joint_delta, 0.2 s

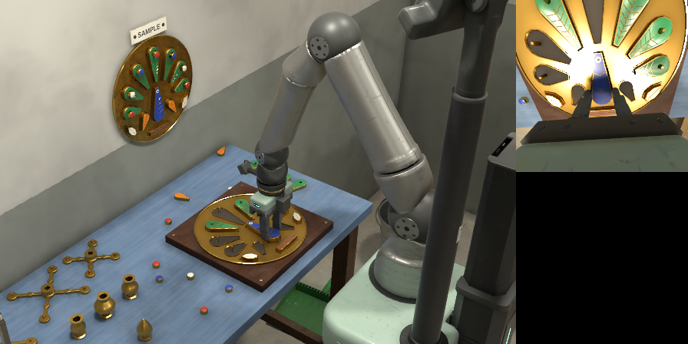R joints -3 28 -8 132 10 21 -12, 411 -24 47, 0 0 -100, -1 -100 0, 38. Torso joints 485. Camera -382 1093 1124, 50 -67 -55, -80 -60 0

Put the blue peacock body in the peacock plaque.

R502504502501501494499462
